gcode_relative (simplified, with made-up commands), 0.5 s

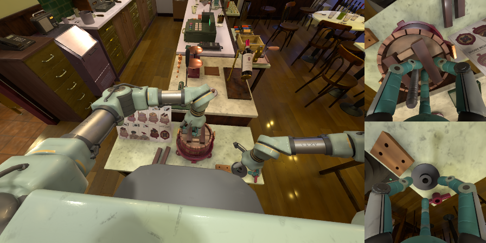R 328 -284 714, 0 0 -100, 31 -95 0, 59, tips 0 -37 146, 33 19 146, -32 19 146. L 449 -10 822, -2 8 -100, -7 99 8, 22, tips 0 28 148, 12 -7 145, -12 -9 146. Base. Head 5 54. Camera 99 5 1389, 58 6 -81, 9 -100 0

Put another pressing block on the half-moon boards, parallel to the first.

T2 G91 G1 X0.1 Y-0.9 Z-1.0 A0.0 B0.0 C0.0 S27.3
T2 M100 (thumb) 0.0 21.5 2.5
T2 M100 (index) 11.6 -8.7 2.3
T2 M100 (middle) -10.7 -9.1 3.8
